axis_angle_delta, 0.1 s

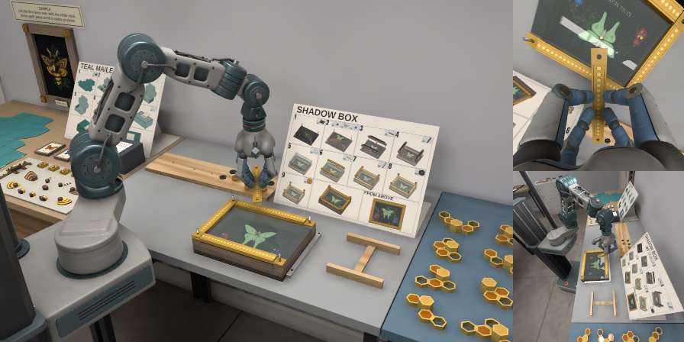R 538 -56 127, 0 0 -100, 0 100 0, 25, tips 0 -22 155, 23 0 155, 0 22 155, -22 0 155. Base. Camera -345 -940 846, 62 62 -48, 69 -72 -4

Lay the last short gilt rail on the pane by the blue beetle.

position: -2.4 -6.4 0.0; rotation: 0.00 0.00 -1.00 10.0; gripper: 1.0; thumb: 0.0 0.9 -0.5; index: -1.6 0.0 -0.8; middle: 0.0 -1.8 -0.9; ring: 1.7 0.0 -0.9
base: 0.0 0.0 0.0
